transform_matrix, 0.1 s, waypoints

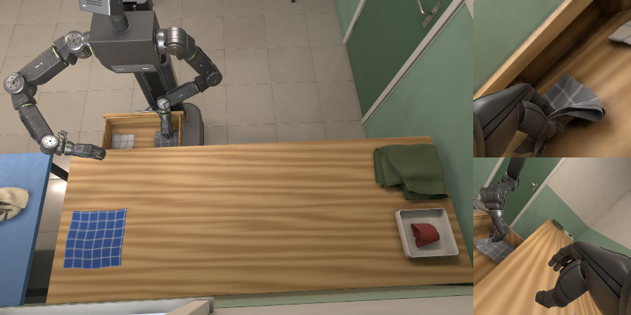R 477 -188 914, 1 35 -94, 4 94 35, 44, tips 13 11 105, 18 68 106, 3 68 105, -11 68 102, -23 69 92. L 281 74 683, 10 0 -99, -99 0 -10, 0, tips 12 -28 106, 17 -41 105, 3 -42 105, -11 -40 103, -23 -40 92. Base. Camera 1063 432 2217, -38 2 -92, 5 100 0
right matrix: -0.999 0.036 0.012 0.477 0.038 0.937 0.347 -0.188 0.002 0.347 -0.938 0.914; gripper: 0.044; thumb: 0.013 0.011 0.105; index: 0.018 0.068 0.106; middle: 0.003 0.068 0.105; ring: -0.011 0.068 0.102; little: -0.023 0.069 0.092
left matrix: -0.003 -0.995 0.102 0.281 -1.000 0.002 -0.002 0.074 0.002 -0.102 -0.995 0.683; gripper: 0.000; thumb: 0.012 -0.028 0.106; index: 0.017 -0.041 0.105; middle: 0.003 -0.042 0.105; ring: -0.011 -0.040 0.103; little: -0.023 -0.040 0.092
base: 0.000 0.000 0.000

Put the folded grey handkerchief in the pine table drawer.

right matrix: -0.999 0.036 0.012 0.477 0.038 0.938 0.346 -0.187 0.002 0.346 -0.938 0.914; gripper: 0.045; middle: 0.003 0.067 0.105; ring: -0.010 0.068 0.102
left matrix: -0.002 -0.994 0.109 0.281 -1.000 0.002 -0.001 0.074 0.001 -0.109 -0.994 0.684; thumb: 0.012 -0.031 0.105; index: 0.018 -0.049 0.106; middle: 0.003 -0.048 0.105; ring: -0.011 -0.048 0.102; little: -0.023 -0.047 0.092
